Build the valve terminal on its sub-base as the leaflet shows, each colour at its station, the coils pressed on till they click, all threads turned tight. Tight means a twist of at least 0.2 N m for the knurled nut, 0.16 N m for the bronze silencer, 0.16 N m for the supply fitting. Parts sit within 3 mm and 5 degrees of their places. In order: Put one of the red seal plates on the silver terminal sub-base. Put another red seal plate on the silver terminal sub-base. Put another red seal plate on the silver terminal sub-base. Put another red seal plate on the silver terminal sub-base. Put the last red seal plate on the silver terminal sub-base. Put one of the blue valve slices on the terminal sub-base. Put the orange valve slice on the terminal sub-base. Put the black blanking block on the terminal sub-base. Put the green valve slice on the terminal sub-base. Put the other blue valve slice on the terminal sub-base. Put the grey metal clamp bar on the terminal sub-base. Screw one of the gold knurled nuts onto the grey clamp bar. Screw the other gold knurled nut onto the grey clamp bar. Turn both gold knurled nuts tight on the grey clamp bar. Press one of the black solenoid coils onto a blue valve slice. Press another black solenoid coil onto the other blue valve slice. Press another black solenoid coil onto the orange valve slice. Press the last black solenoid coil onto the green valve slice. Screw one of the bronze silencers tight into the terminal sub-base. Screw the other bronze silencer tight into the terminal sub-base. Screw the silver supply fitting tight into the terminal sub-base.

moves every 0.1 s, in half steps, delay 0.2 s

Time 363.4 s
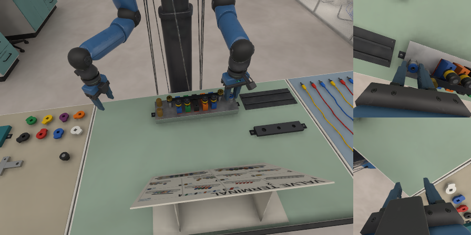C554 R411647380500600500461500408060e442588454 L550653385500600500403500476030e545587465

L500500500500382500500
L500500500500382500500
L500500500500382500500
L500500500500382500500
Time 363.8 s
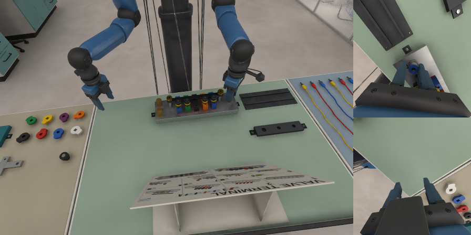C554 R411647380500600500461500408060e442588454 L550653385500600500452500413030e545587464

L500500500500382500500
L500500500500384500500
L500500500500382500500
L500498500500382500500
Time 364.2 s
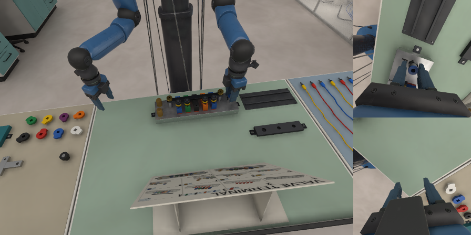C554 R411647380500600500461500408060e442588454 L550653385500600500538500408030e545587465

L500498500500382500500
L500500500500382500500
L500500500500384500500
L500500500500384500500
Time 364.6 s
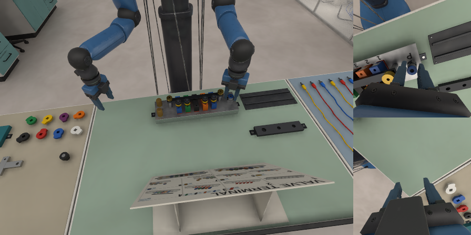C554 R411647380500600500461500408060e442588454 L550653385500600500596500472030e545586465

L500500500500382500500
L500500500500382500500
L500498500500382500500
L500498500500382500500
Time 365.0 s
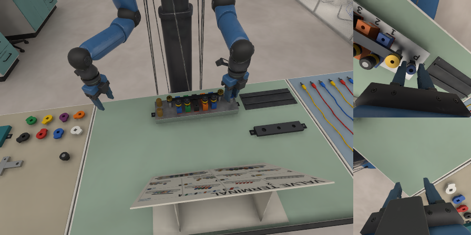C554 R411647380500600500461500408060e442588454 L550653385500600500582500558030e545587464

L500500500500382500500
L500500500500382500500
L500500500500382500500
L500500500497382500500
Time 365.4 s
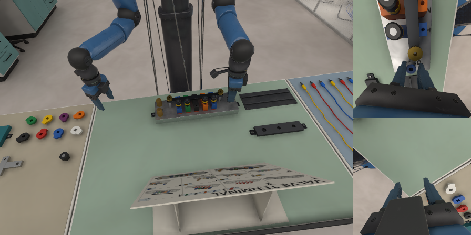C554 R411647380500600500461500408060e442588454 L550653385500600500506500600030e545587464

L500500500499382498500
L500498503500384500500
L498498501500390500482
L500500500500424500500
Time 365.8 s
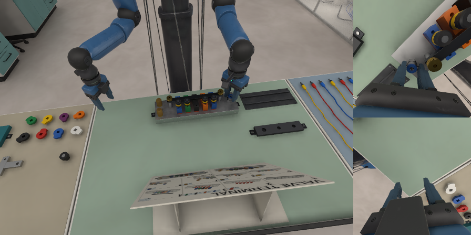C554 R411647380500600500461500408060e442588454 L550653385500600500426500567030e545587464

L500500500500464500500
L500500500500486500500
hold
hold
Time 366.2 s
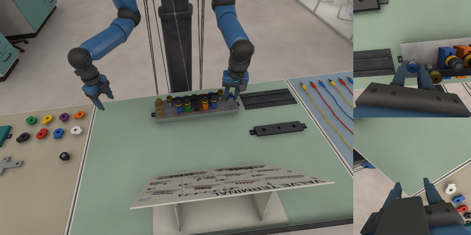C554 R411647380500600500461500408060e442588454 L550653385500600500401500515025e545587464

hold
hold
L500500500500550500500
L500500500500600500500
L500500500500618500500
